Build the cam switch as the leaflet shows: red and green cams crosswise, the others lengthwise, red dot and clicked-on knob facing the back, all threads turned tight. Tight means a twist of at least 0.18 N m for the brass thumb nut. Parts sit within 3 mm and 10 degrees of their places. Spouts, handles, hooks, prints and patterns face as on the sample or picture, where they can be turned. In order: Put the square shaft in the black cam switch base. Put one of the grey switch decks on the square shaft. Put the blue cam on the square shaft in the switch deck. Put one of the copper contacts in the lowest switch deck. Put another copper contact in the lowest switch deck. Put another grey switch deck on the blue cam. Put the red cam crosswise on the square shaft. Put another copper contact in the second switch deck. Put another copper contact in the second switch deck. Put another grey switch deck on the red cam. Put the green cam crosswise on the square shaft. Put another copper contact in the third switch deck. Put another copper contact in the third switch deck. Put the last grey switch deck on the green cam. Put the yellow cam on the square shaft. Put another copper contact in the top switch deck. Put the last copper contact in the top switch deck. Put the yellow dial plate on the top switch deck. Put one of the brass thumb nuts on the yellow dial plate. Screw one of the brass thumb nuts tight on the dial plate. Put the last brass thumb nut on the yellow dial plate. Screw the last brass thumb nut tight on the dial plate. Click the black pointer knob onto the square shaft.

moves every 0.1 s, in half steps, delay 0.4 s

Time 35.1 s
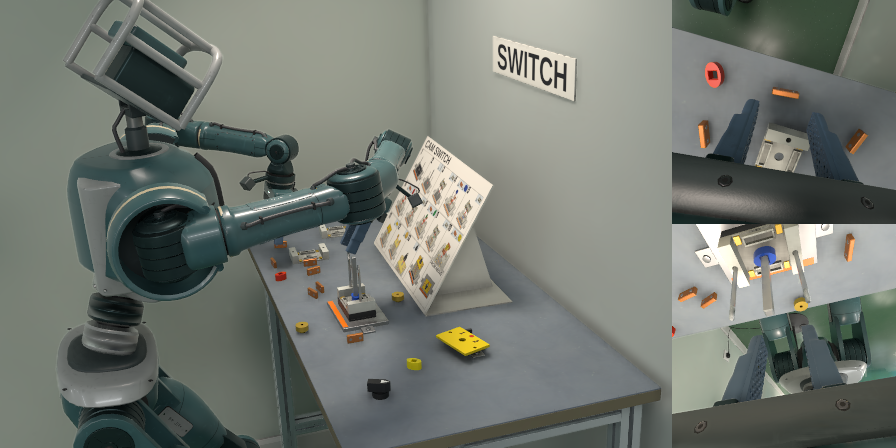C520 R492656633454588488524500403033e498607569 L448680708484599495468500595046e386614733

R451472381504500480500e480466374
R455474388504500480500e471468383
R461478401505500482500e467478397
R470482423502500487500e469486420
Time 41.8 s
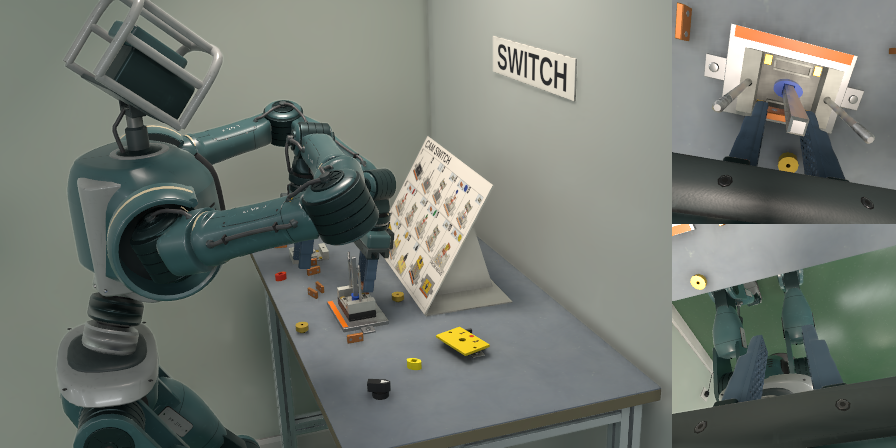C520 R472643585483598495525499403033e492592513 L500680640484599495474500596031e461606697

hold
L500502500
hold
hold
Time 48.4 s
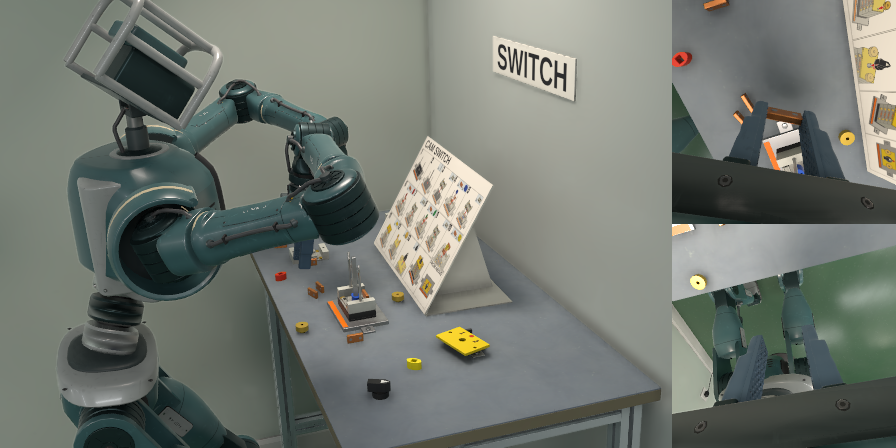C520 R472643585483598495525499403033e492592514 L489659675505598517596500472031e437596719

L485502410498564501500
L485506423500554500500
L489526445500538500500
L494548466498522501500
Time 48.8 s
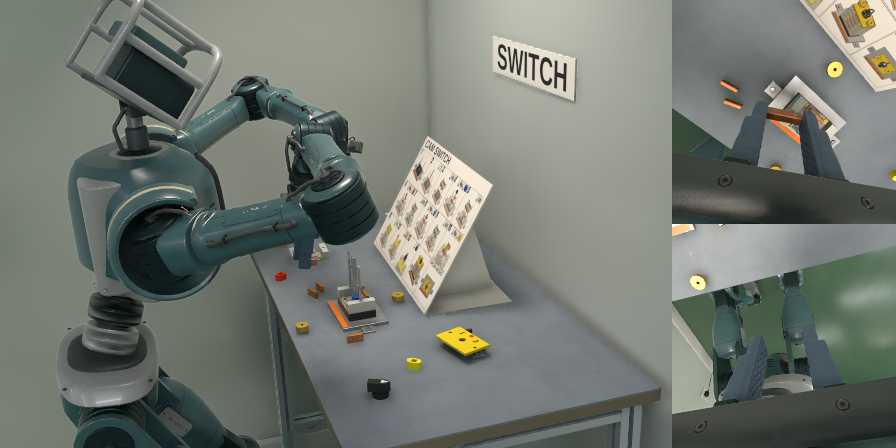C520 R472643585483598495525499403033e492592513 L493652655514598512565500424031e445594712

L498566486498510501500
L499576496
L500580500
L498578501e511534495
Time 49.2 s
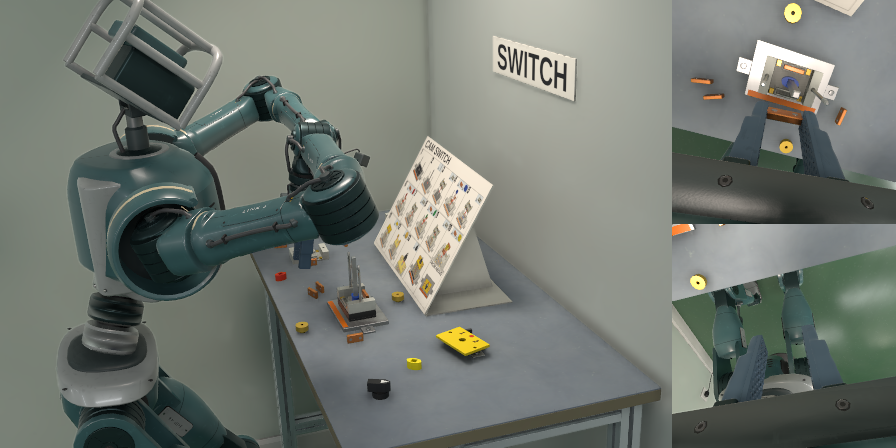C520 R472643584483599495525499403033e492592513 L490654639517598506531501405031e452594705

L500560500
L500540500
L500520500
hold
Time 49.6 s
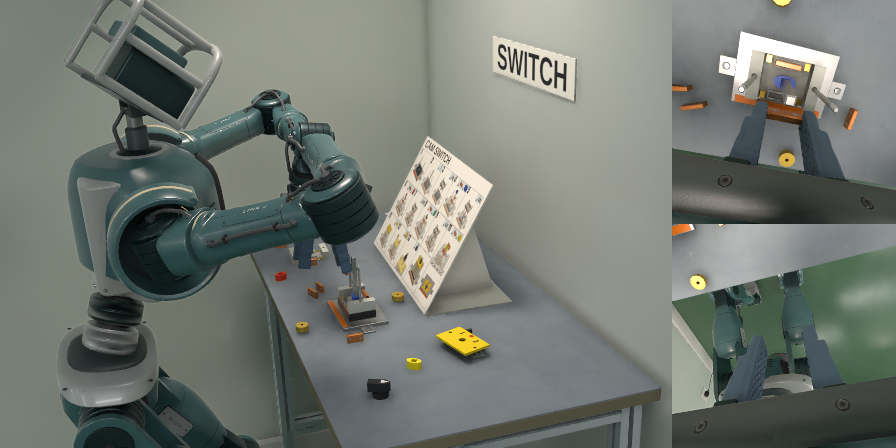C520 R472643585483598495525499403033e492592513 L490670637516599505526500404031e455602704

hold
L501504502
L501508502502500499500
L501512502
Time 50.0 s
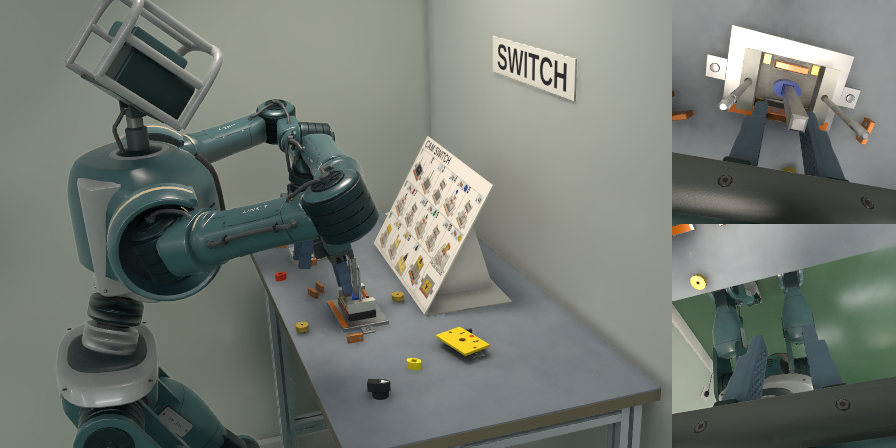C520 R472643585483598495525499403033e492592513 L490679637517599505527500404031e456606703

L500514500
L500516500
L500516500
L500514500
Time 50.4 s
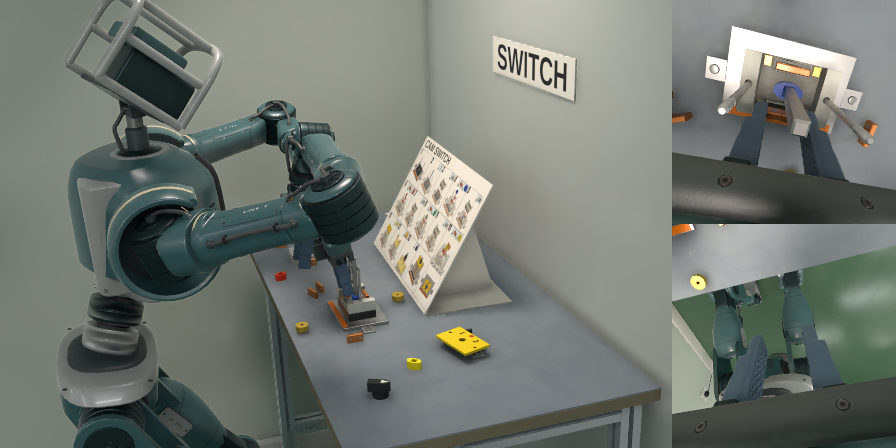C520 R472643585483598495525499403033e492592513 L490680638517598505527501404031e457607703

L500512500
L500508500
L500506500
L500504500
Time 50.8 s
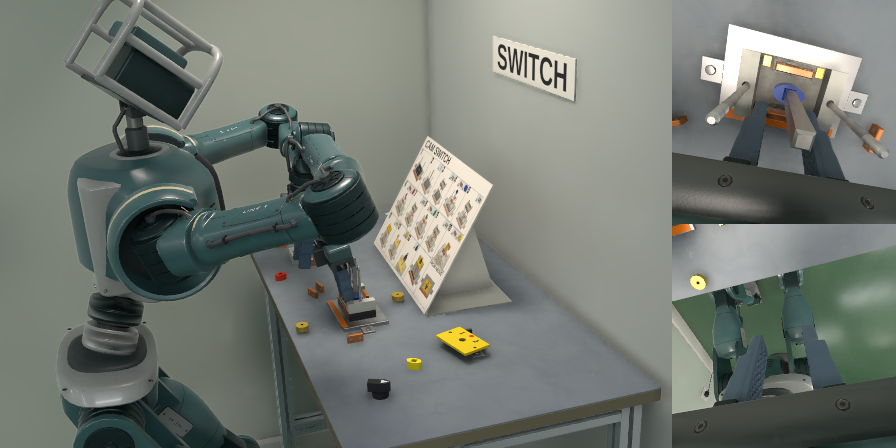C520 R472643585483598495525499403033e492592513 L490683638517598506527501404031e457608702

hold
hold
L500504500500500500510
L500504500500500500503
L500496500
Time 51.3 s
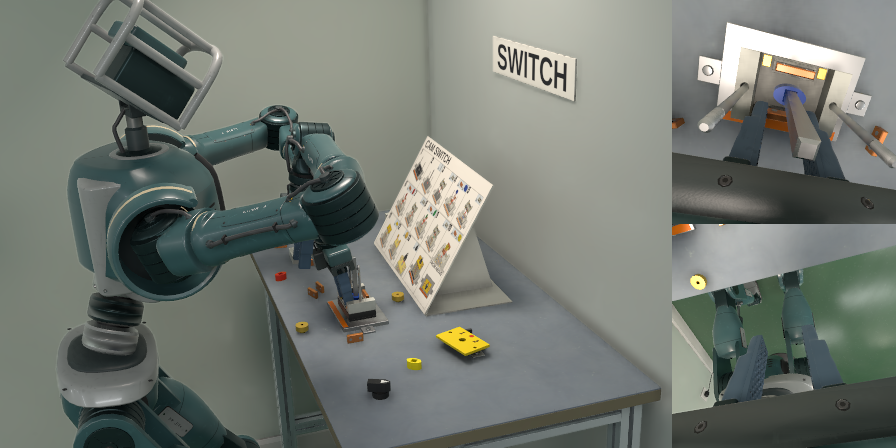C520 R472643585484599495525499403033e492592513 L490685638517598506527501404031e457610702

L500480500
L500456500
L500428500
L501406502
L501394502e483440505
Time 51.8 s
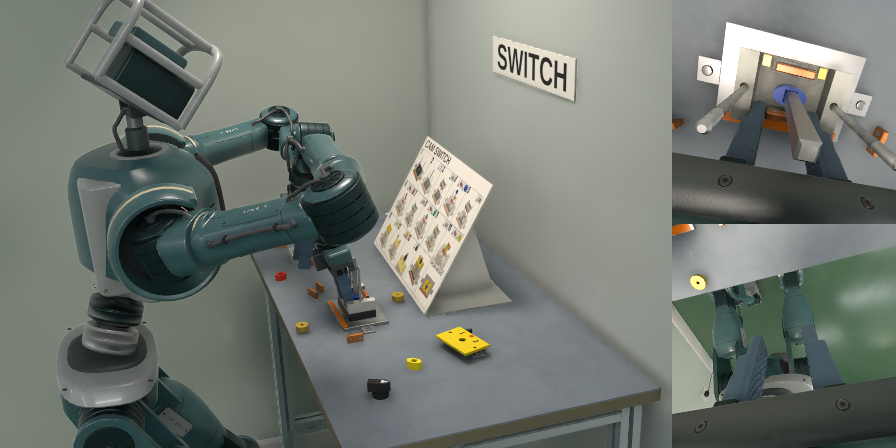C520 R472643585483598495525499403033e492592513 L490685638517598506527501404034e457610702

L500404513500494500540e478444509
L503426530500486500540
L507456558501474498540
L510480587501460498540
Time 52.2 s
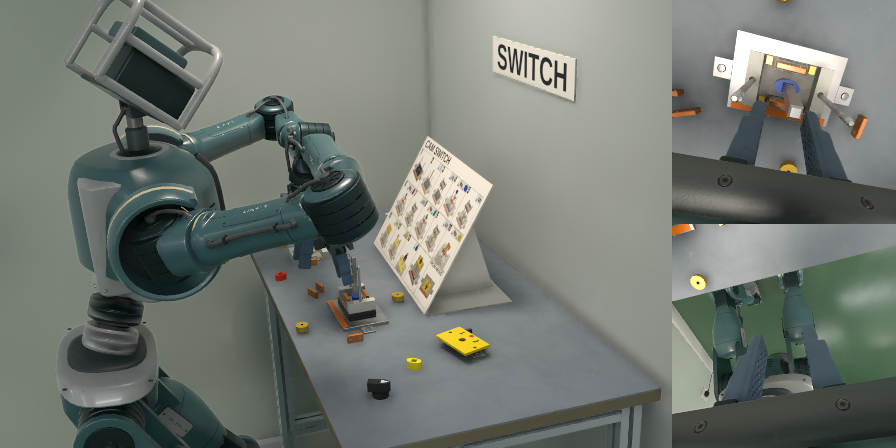C520 R472643585483598495525499403033e492592513 L490671638517598506527501404034e455603704

L511494612503448495540
L511500626505442494540e439506552
L505506632506438494500e435506549
L495514633506436494500e434512545
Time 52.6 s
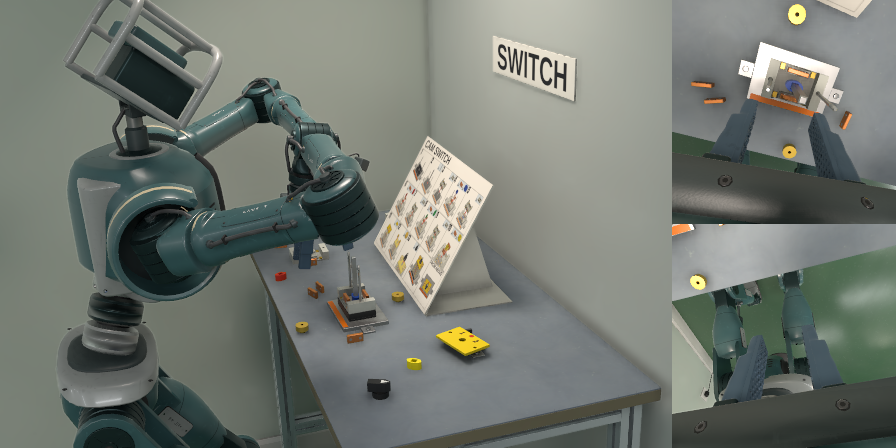C520 R472643584483598495525499403033e492592513 L490655644517598507536501407053e449594708

L478528628506434494500e434522543
L462540620507434496500e434526539
L446550611508436498500
L437558603508438498500
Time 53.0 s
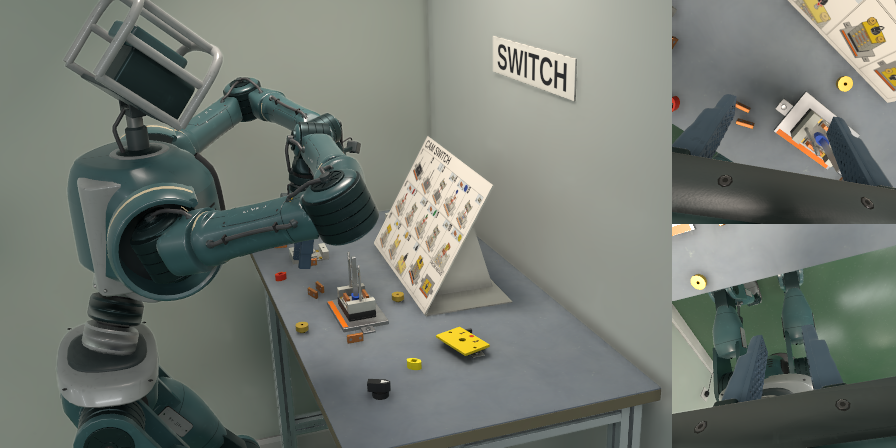C520 R472643585483598495525499403033e492592513 L492655669517597516570500428089e437596719

L432562598508440500500
L432560594508442500500
L441558581506448500500
L455558564506460500500
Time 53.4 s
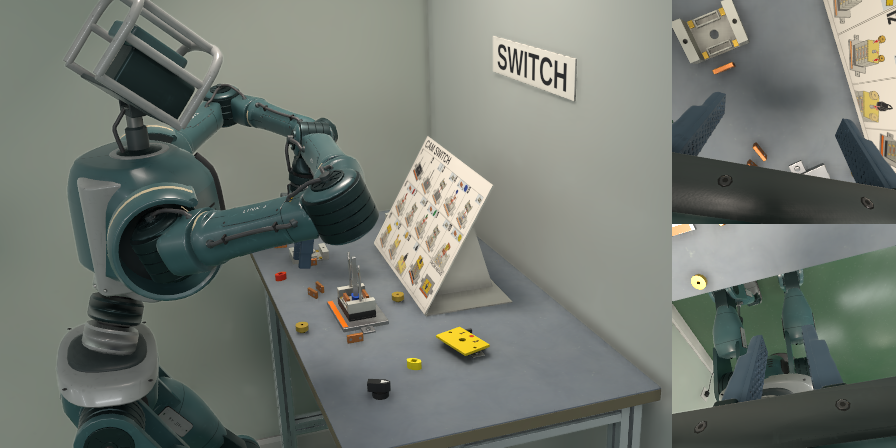C520 R472642585483599495525499403033e492592513 L485662694510596526595499468102e423601727

L471552540504474501500
L487542519e496506501
L495526506
L500510500500500500500
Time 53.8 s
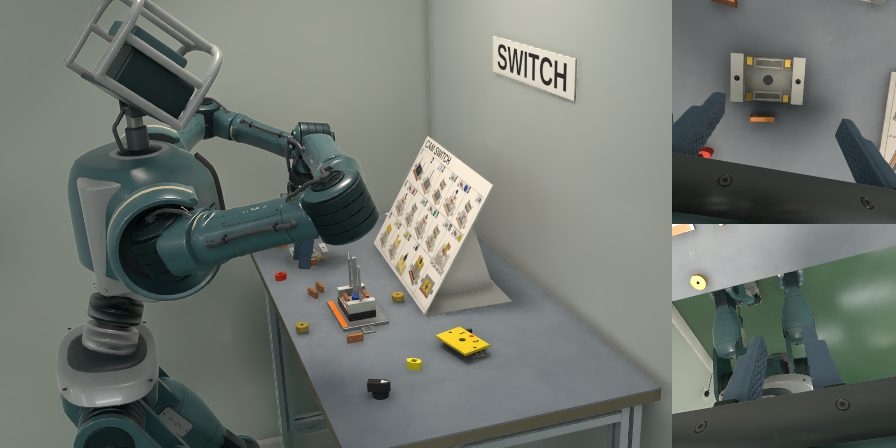C520 R472643585483598495525499403033e492592513 L472675713498595532600499509102e409609732

hold
L502500499
hold
L499506498
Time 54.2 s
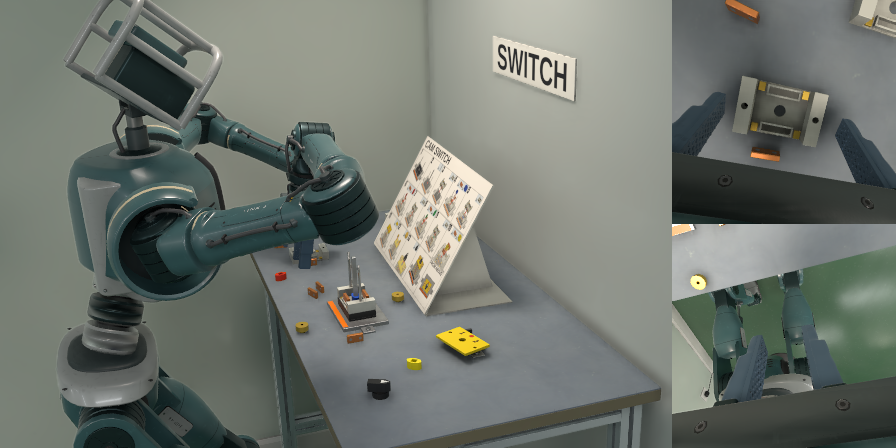C520 R472643585483599495525499403033e492592513 L468684718494594534598499521102e407611732

L499516498
L499528498
L499536498
L500532500
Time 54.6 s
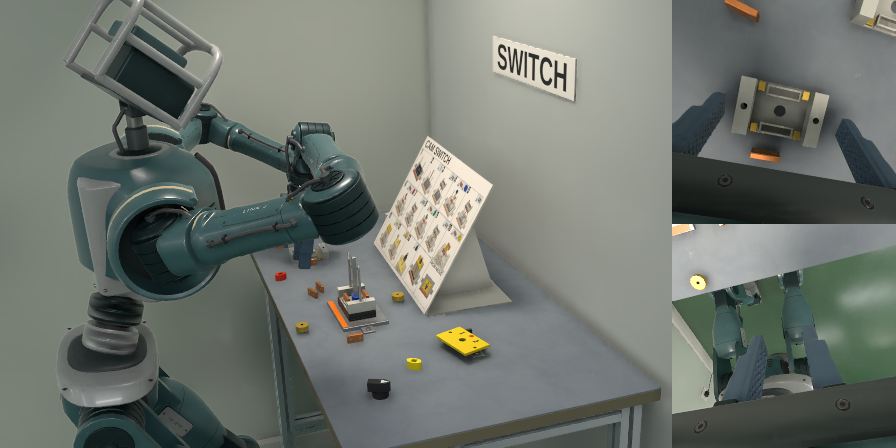C520 R472643585483598495525499403033e492592513 L468684718494594534598499521102e407611732

L500520500
L500510500
hold
hold
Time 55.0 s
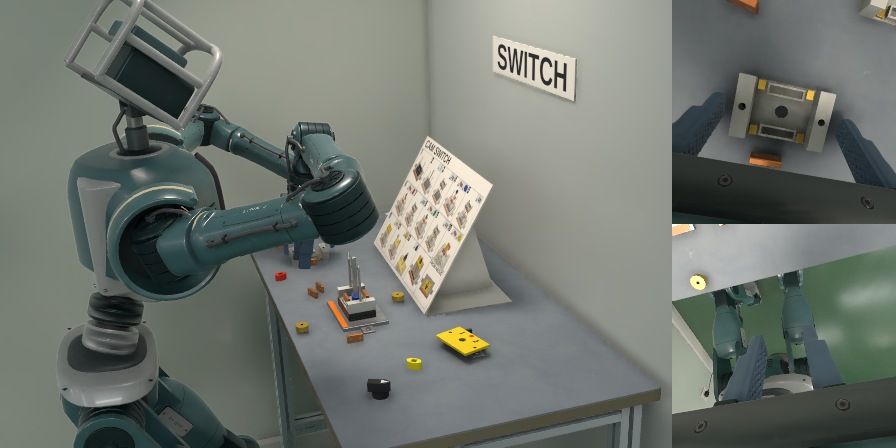C520 R472643585483598495525499403033e492592513 L468689718494594533598499521102e409612732

hold
hold
hold
hold
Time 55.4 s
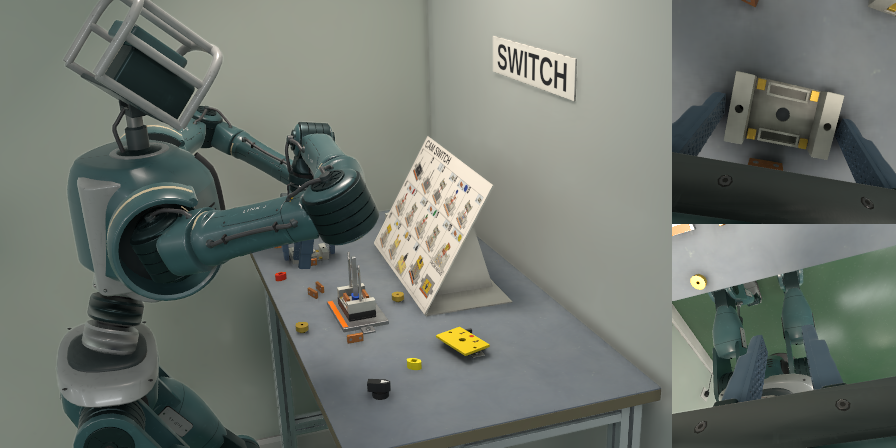C520 R472643585483598495525499403033e492592513 L468692718494594533598499521102e410613732

L500500500501500502460
L500500500501500502460
L500500500500500500460
L500500500499500498460
L500498500500500500490
L500488500500500500490
L502474499500500500490
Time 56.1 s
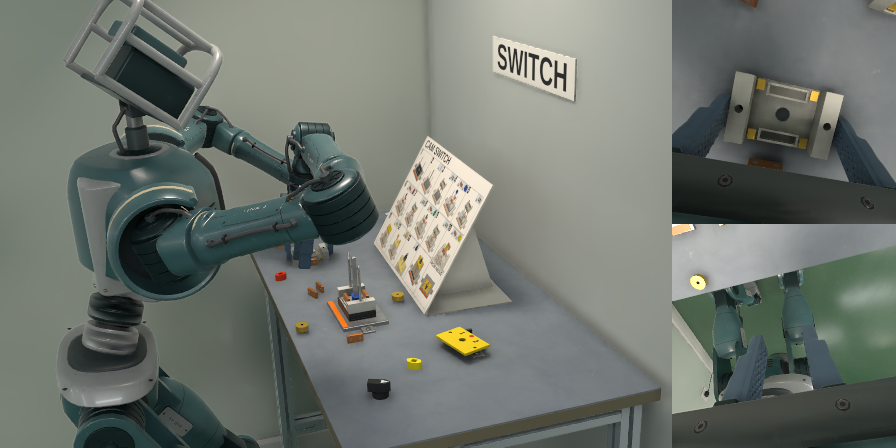C520 R472643585483598495525499403033e492592513 L468692718493594534598500521089e410613732

L503450495500502500500
L507430489500508500500
L523422472500520500500e511472495
L540428452500532500500
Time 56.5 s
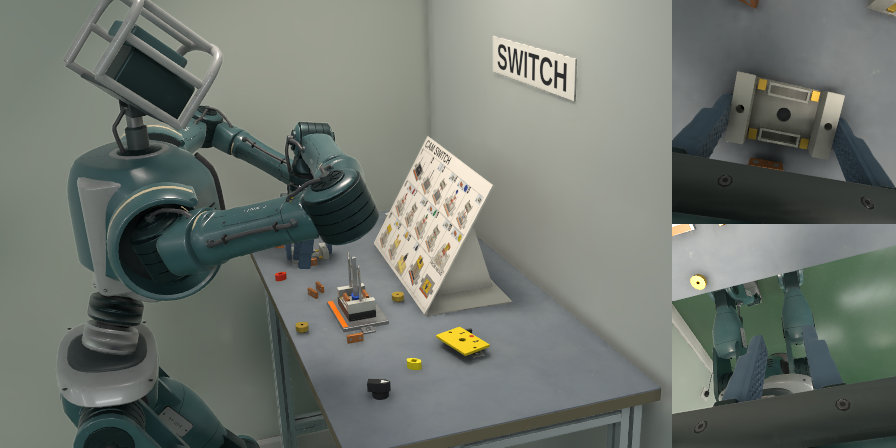C520 R472643585483598495525499403033e492592513 L468692718493594534598500521088e410613732

L555432433500544500500
L565436419500552500500
L569438412500556500500
L569440410500558500500
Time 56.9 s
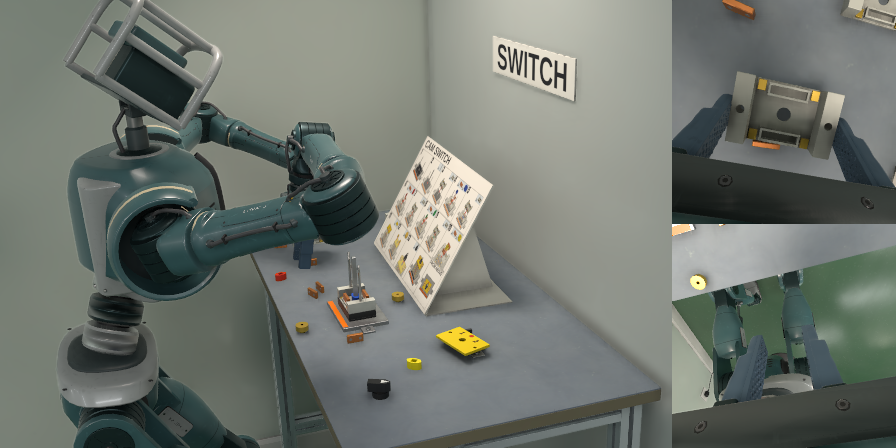C520 R472643585483598495525499403033e492592513 L469681716495594534599499517088e408609732

L563442405500560500500
L554448398500562500500e562466464
L543460387498562501500e561466460
L528472381498562501500e558472457
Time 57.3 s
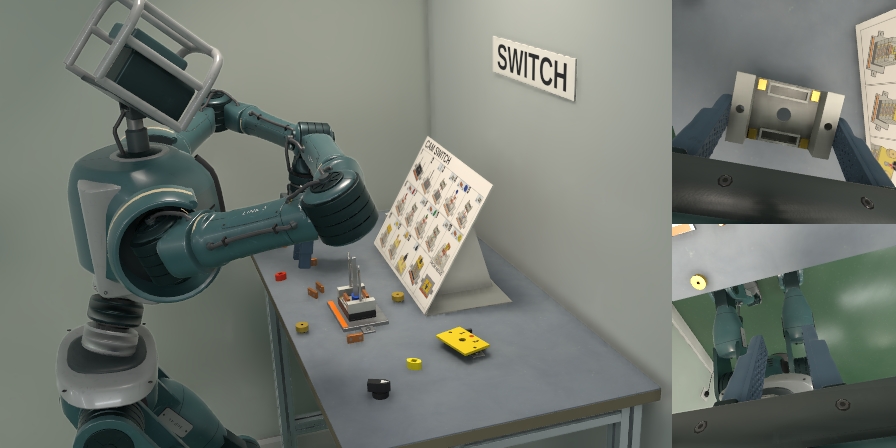C520 R472642585484599495525499403033e492593514 L482665700508594534598500479088e421603728

L512486375500560500500e556482456
L503494374499558498500e555488454
L497498380498554499500e551490453
L495502389498550501500
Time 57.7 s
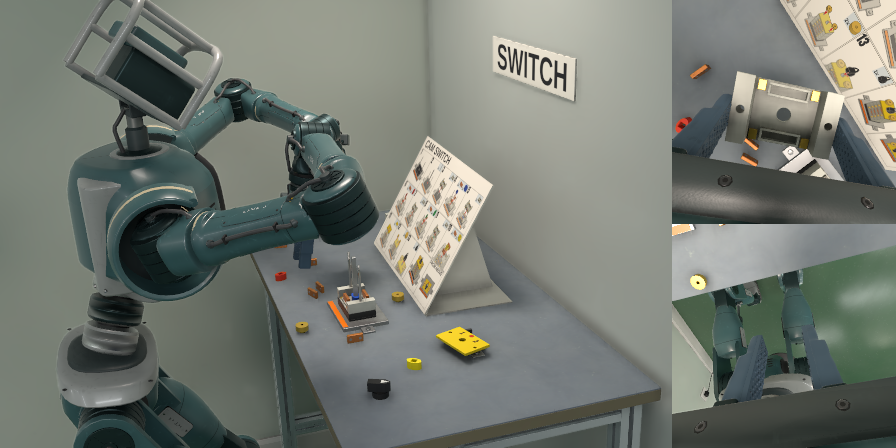C520 R472642585483598495525499403033e492592514 L494654678521594528579500439088e434595720

L495510414498538501500
L496518440500528500500
L498524467500516500500
L500526487
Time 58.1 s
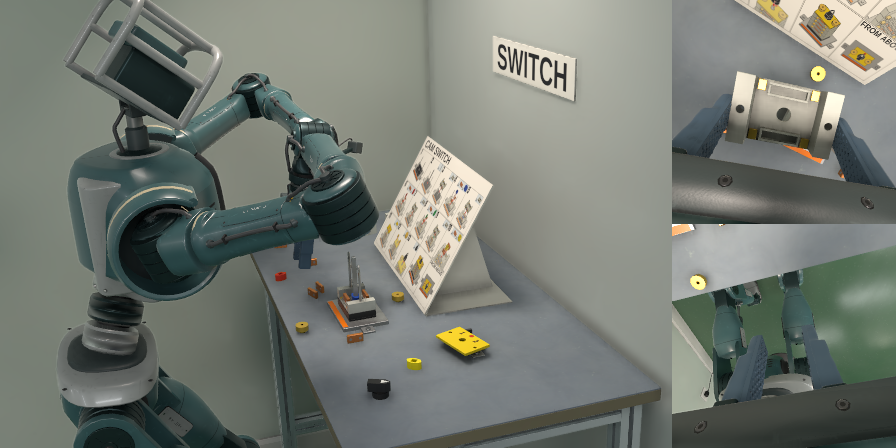C520 R472642585483599495525499403033e492592513 L495652653531594517547501412088e446592710

L501518498
L500506500
hold
hold
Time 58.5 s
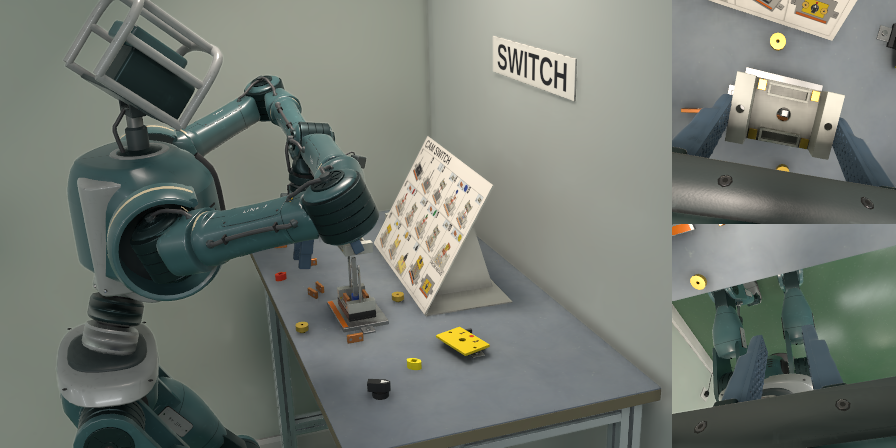C520 R472643585483598495525499403033e492592513 L494656639533594510527501404088e453593704

L498500501
L498502501499500498500
L498506501
L498512501
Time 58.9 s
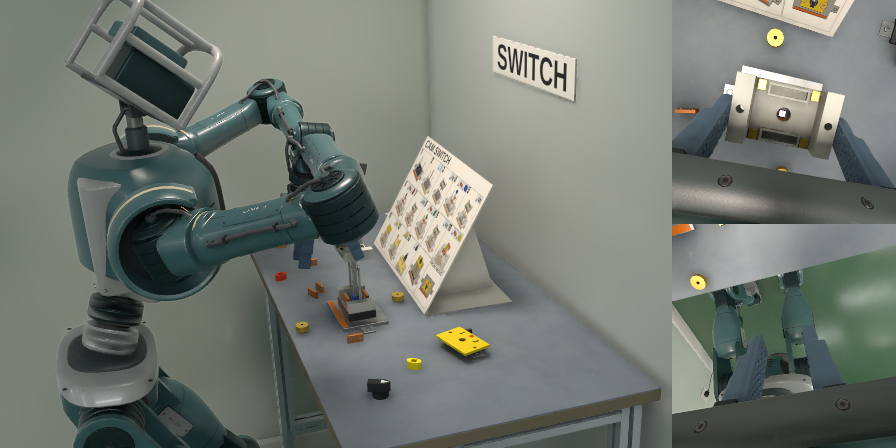C520 R472643585483599495525499403033e492592513 L494658638533594510527501404088e453595703

L500516500
L500516500
L500516500
L500516500
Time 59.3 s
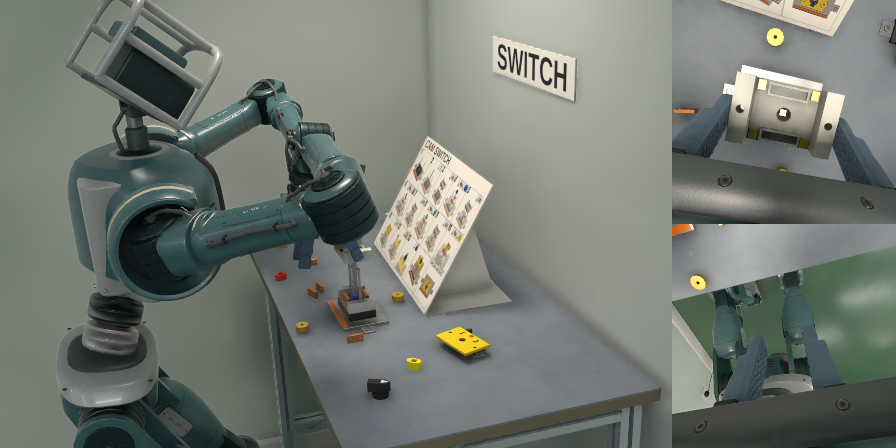C520 R472643585483598495525499403033e492592513 L494659639534594510527501404088e453595704

L500518500
L500516500
L500516500
L500514500
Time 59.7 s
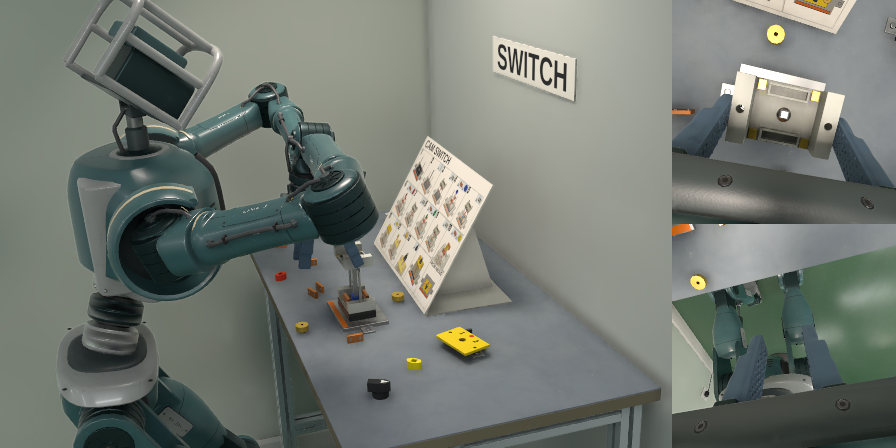C520 R472643585483598495525499403033e492592513 L494662639534594510527501404088e454597704

hold
hold
hold
L500510500
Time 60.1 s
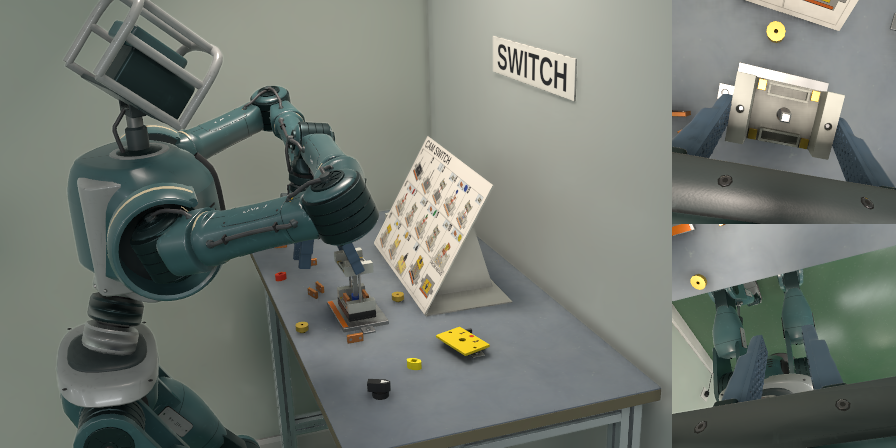C520 R472643585483598495525499403033e492592513 L494666639534594510527501404088e455599703

L500520500
L500532500e506510494
L500538500
L500540500
L500540500
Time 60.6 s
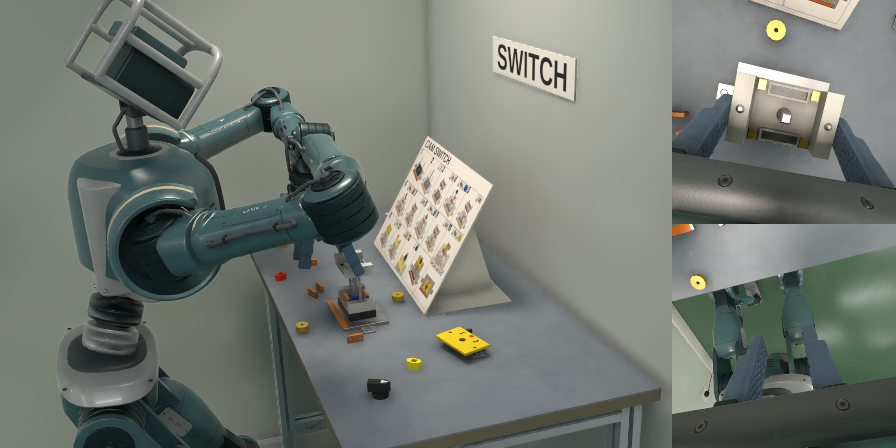C520 R472643585483599495525499403033e492592513 L494667639534594510527501404088e455600703

L500532500
L500522500
L500514500
L500510500
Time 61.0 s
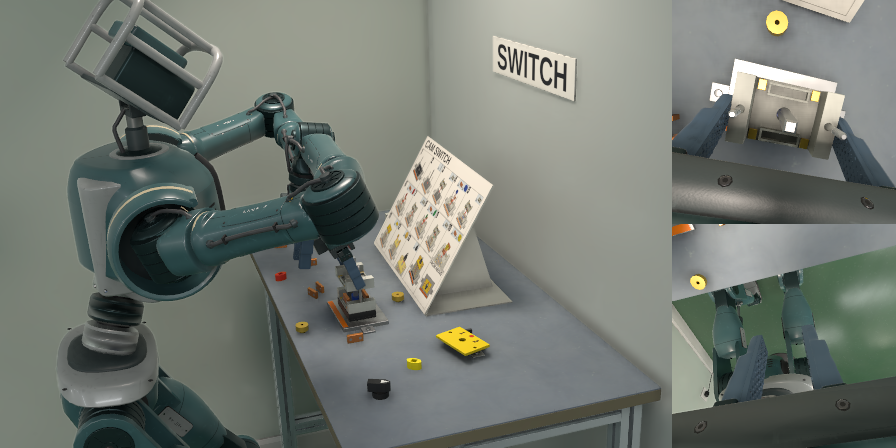C520 R472643584483598495525499403033e492592513 L494675639534594510527501404088e456603703

hold
hold
L500502500500500500510
L500502500500500500507
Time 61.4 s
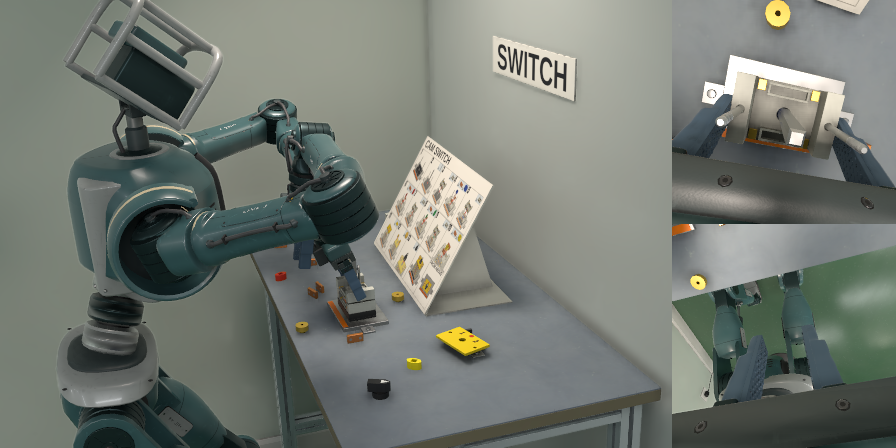C520 R472643585483598495525499403033e492592513 L494680639534594510527501404088e457606702

hold
hold
L500496500
L500488500
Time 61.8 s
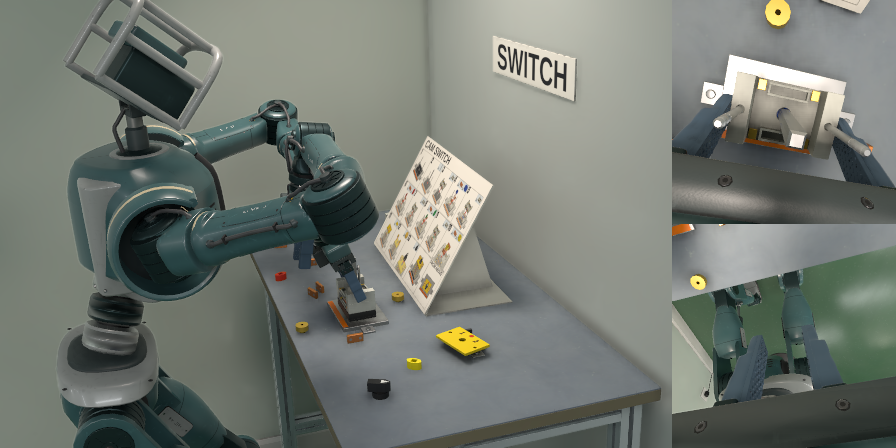C520 R472643584483599495525499403033e492592513 L494681639534594510527501404088e457606702

L500472500
L500448500
L500424500
L499410502
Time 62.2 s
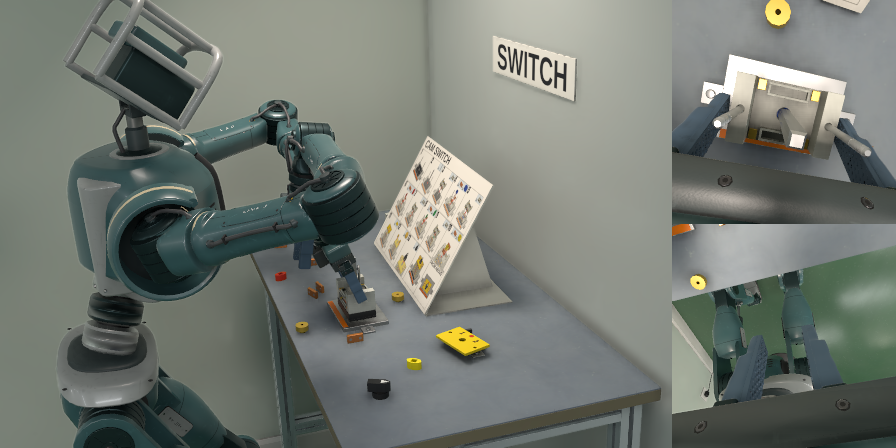C520 R472643585483598495525499403033e492592513 L494680639534594510527501404095e457606702

L499410509501500502460
L495428525499498504460
L491452545498496507460e459476536
L485476574497492509460e443492553
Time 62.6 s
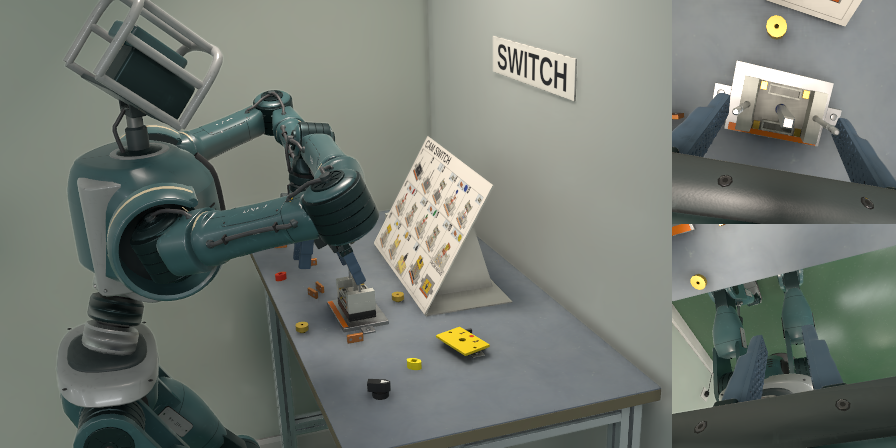C520 R472643585483598495525499403033e492592513 L494668639534594510527501404095e456601703

L477494597495488512460e428508566
L464510609494486514467e413520572
L449524608495486516500
L432538594495486518500
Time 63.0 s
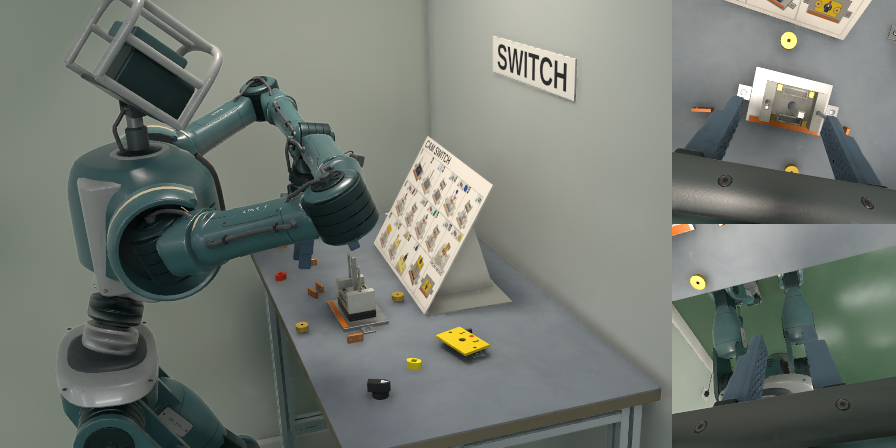C520 R472643584483598495525499403033e492592513 L493656643531594510528501404073e449594708

L418552580495486518500
L412560567495486516500
L408564562494486514500
L408562555492486515500
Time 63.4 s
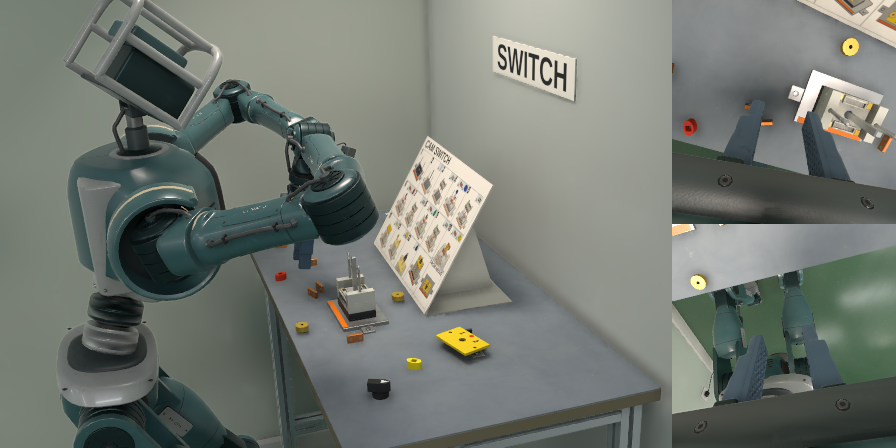C520 R472643585483598495525499403033e492592513 L484658667520598507537500407032e432597722

L413560552494488514500
L431560542495490512500
L452556529496494507500
L475546514497496505500
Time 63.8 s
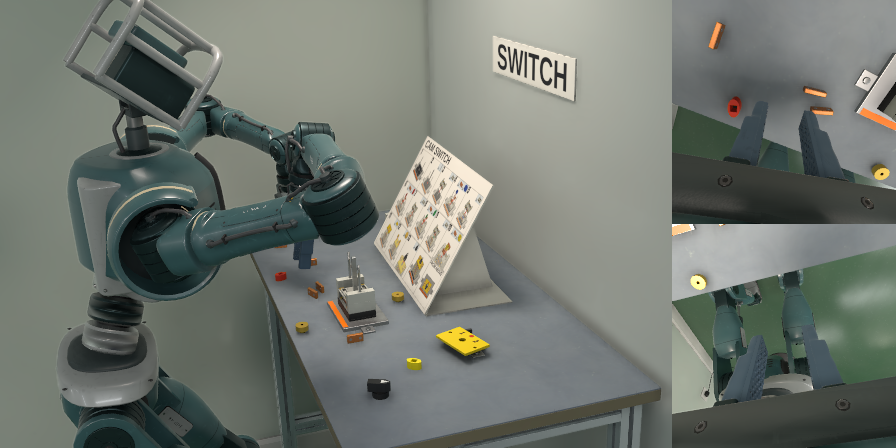C520 R472643585483598495525499403033e492592513 L466670681508600504546500411031e412606731

L489534505
L499518502
hold
hold
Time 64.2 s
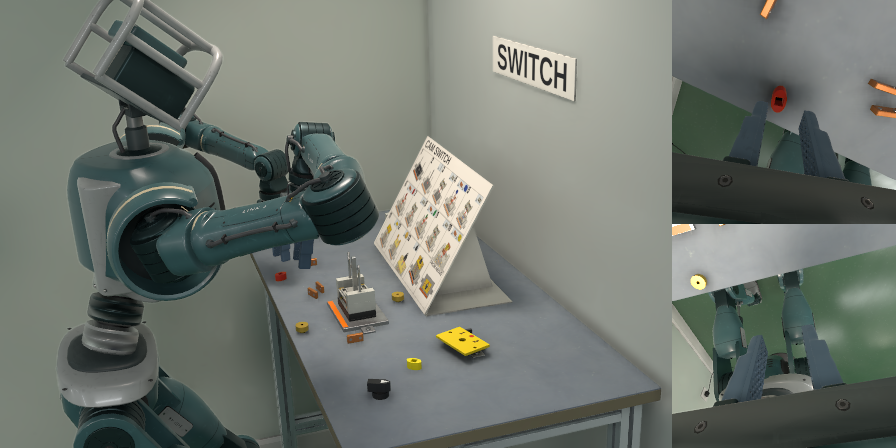C520 R472643585483598495525499403033e492592513 L453682688501600500552499414031e395613733

hold
L501510498
L501522498502498499500
L499532498
L499534498
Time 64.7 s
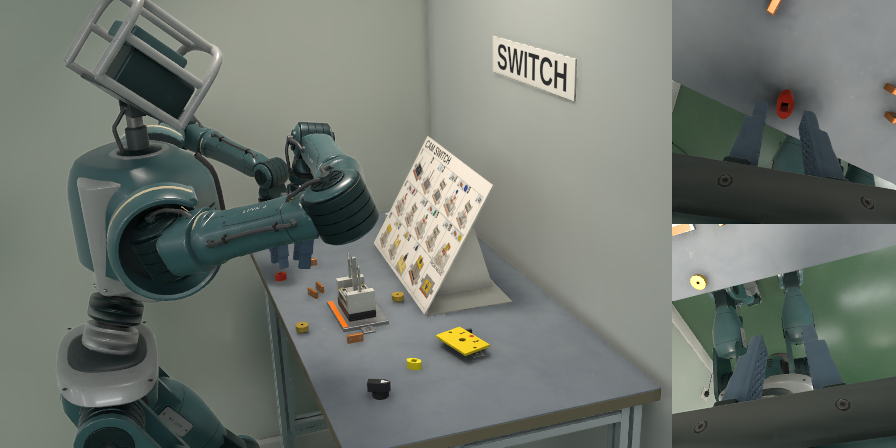C520 R472643585483599495525499403033e492592513 L452686689500600500552500415031e394614733

L502526499
L500516500
L500506500
hold
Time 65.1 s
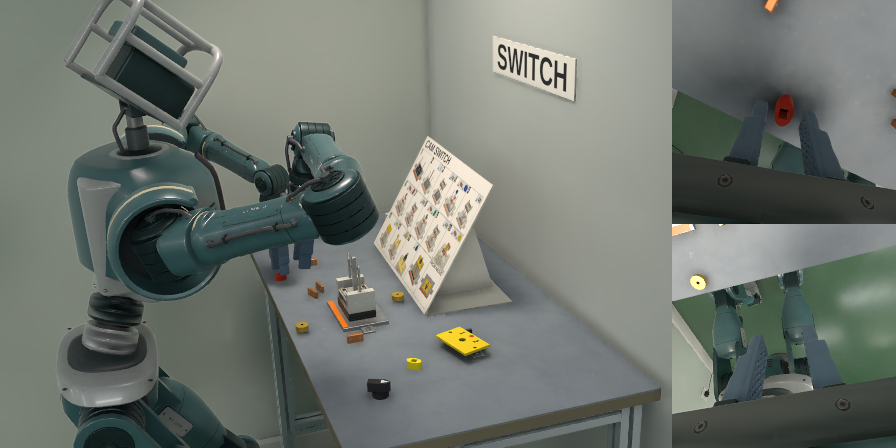C520 R472643585483598495525499403033e492592513 L452689688500600500553500415031e396615733

hold
L500500500500500500469
hold
hold
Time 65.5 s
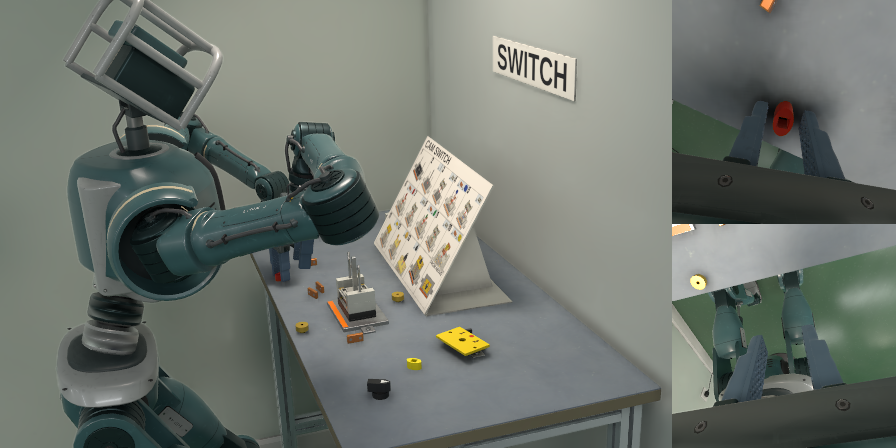C520 R472643585483599495525499403033e492592513 L452693688500600500553500415031e397616733

hold
hold
hold
L500492500
L500480500
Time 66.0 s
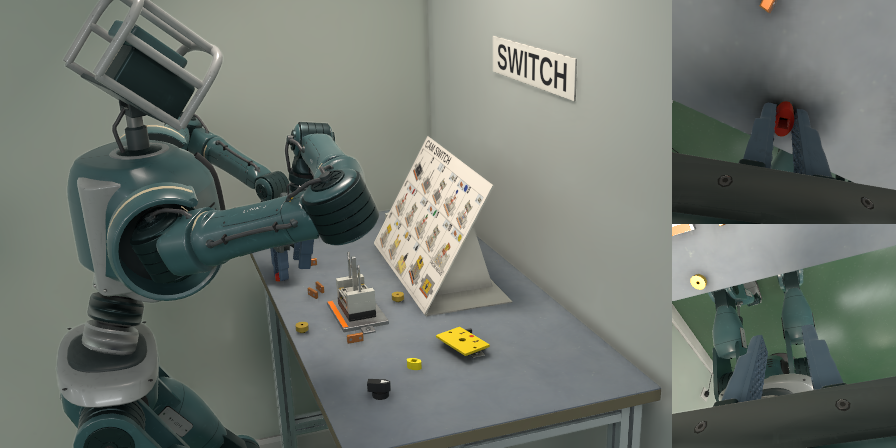C520 R472643585483598495525499403033e492592513 L452693688500600500553500415016e397616733

L503456497
Re500500500 L510430493e498480501
L528418483500504500500e527472498
L555418467500508500500e564464497
L578426453498512501500e598458487
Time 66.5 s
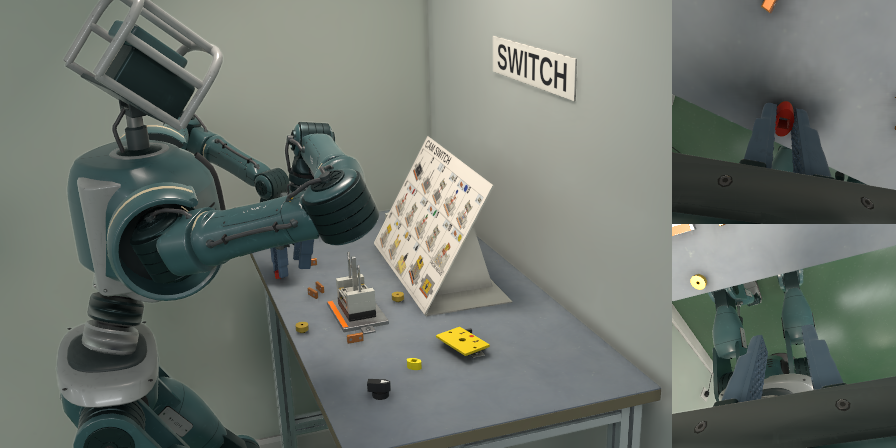C520 R472643585483598495525499403033e492592513 L452691688500600500553500415016e396616733

L592428445498514501500
L598428439500514500500
L597430435500514500500
L591438422499516498500
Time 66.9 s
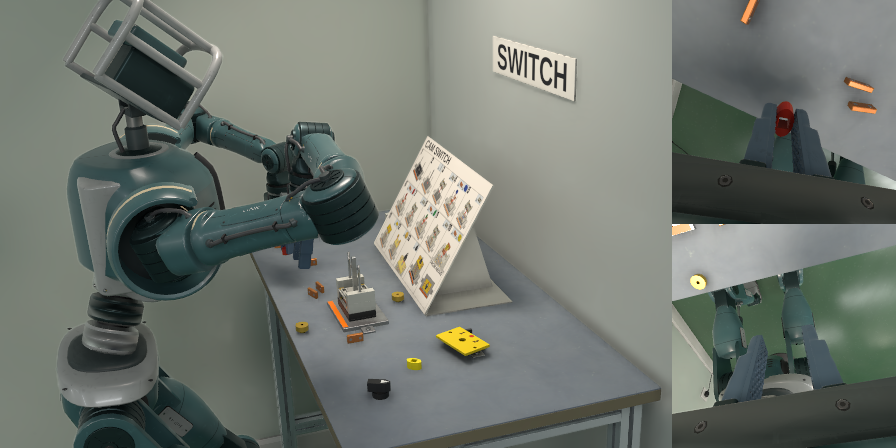C520 R472642585484599495525499403033e492592513 L460674683501600500550500413016e402610733

L580450407499516498500e605462432
L563468393499516498500e600468423
L548484383500516500500e593478419
L531500394500512500500e576492427
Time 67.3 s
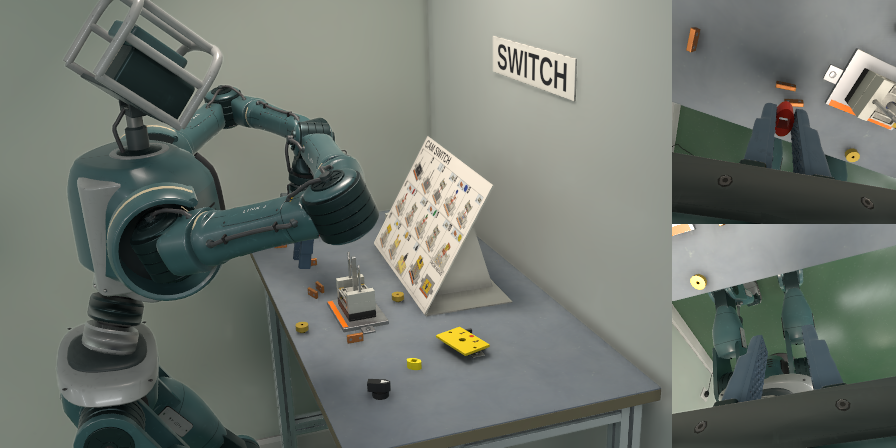C520 R472643585484599495525499403033e492592514 L480659671500600500541500409016e426601726

L520512416499508498500e555500441
L511520448498506499500e531504465
L506528473e518510482
L501524491e508510493
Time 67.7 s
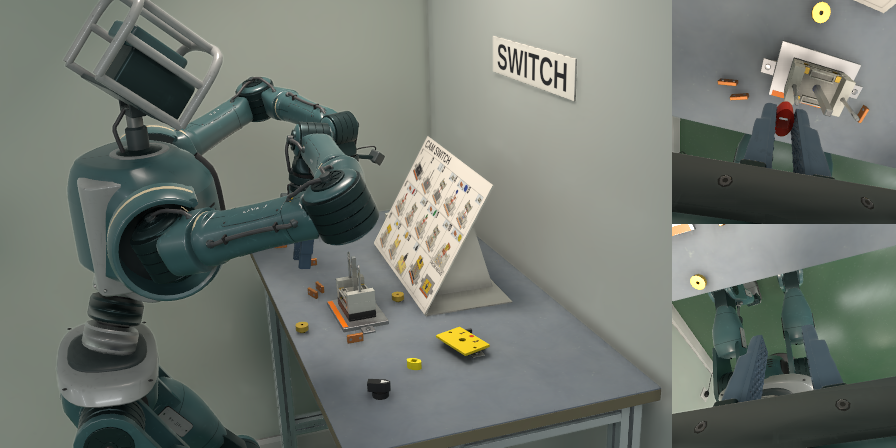C520 R472643584484599495525499403033e492592514 L492653648500600501530501405016e447594711

L499514498e504508499
hold
hold
L501500502
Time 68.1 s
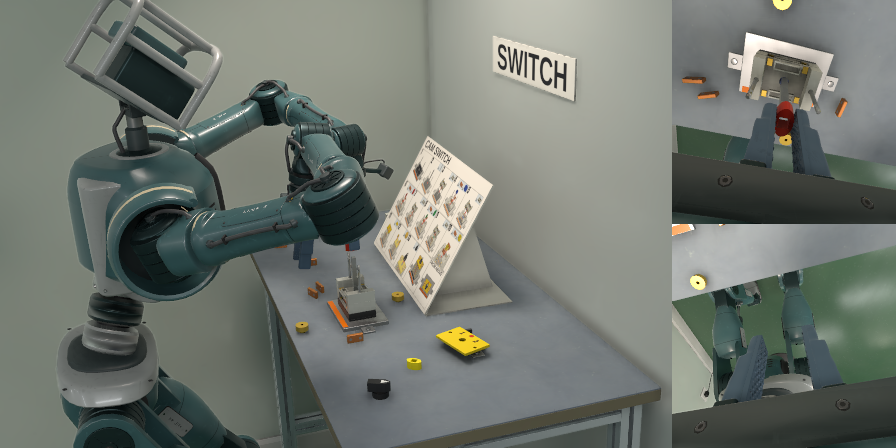C520 R472643585483598495525499403033e492592513 L494658638500600501526500404016e455595702

hold
L501502502499502498500
L501504502
L501508502
L501510502
L501512502
